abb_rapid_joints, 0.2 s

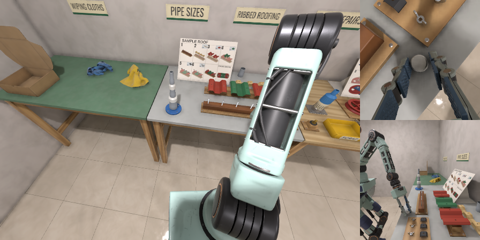R joints 22 43 -14 114 -5 -5 24, 487 -347 28, 33 -37 -87, -75 -66 0, 35. Torso joints 360. Base. Camera -4 133 690, 63 -1 -78, -2 -100 0
MoveAbsJ [21.6,43.3,-14.3,114.3,-4.9,-5.3,24.0], vmax, fine, tool0;
g_MoveTo 34.9;
Set_torso [360.2];
Set_base [0.0,0.0,0.0];

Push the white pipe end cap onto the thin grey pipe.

g_MoveTo 0.0;
Set_base [-0.1,0.0,0.0];
